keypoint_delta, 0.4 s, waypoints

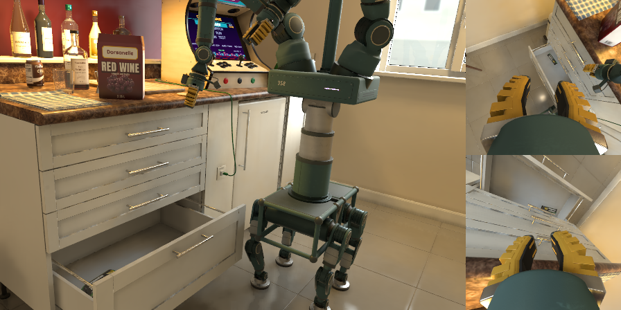R -157 219 1453, -23 95 -22, 2 -22 -98, 26. L 58 -33 1255, -60 77 -21, -34 0 94, 41. Camera 936, 2 28 96, 100 -6 0

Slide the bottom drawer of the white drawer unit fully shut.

R551591458473488500468498534 L500500500501500495498500504
